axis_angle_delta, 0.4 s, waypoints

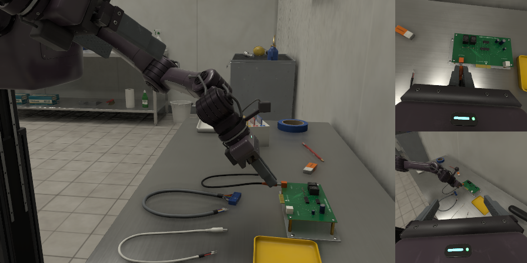R 446 -348 1174, 49 71 -50, 84 -54 4, 110. L 646 -41 870, 61 4 -79, 7 -100 0, 9. Camera 640 -813 1201, -20 94 -28, 98 20 0

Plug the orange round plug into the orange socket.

right position: -0.1 0.0 0.0; rotation: -0.68 -0.73 0.07 0.1
left position: 0.6 0.1 0.0; gripper: 0.0
